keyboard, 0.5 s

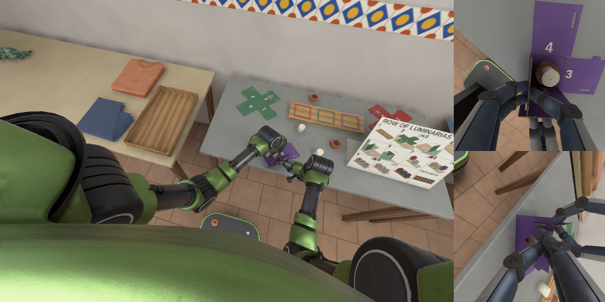R 288 815 323, -42 71 56, -43 -70 57, 0, tips 0 23 139, 12 20 157, -12 22 156. L 231 807 381, 0 100 0, 92 0 40, 0, tips 0 5 142, 12 -8 145, -12 -7 145. Base. Camera 908, 0 90 45, 100 0 0

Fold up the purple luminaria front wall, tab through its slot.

R> d23 r8 s20 thumb 0 0 1 index 0 1 -1 middle 0 -3 -1
